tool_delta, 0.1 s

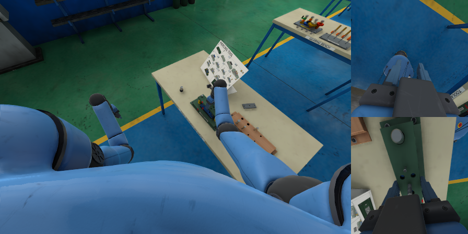R 271 765 506, 0 100 0, -84 0 -55, 56. L -413 731 370, 0 100 0, 65 0 76, 44. Base. Camera 875, 0 88 47, 100 0 0

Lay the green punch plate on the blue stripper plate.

R501500506500500500490 L499499499500500500500 B500500500
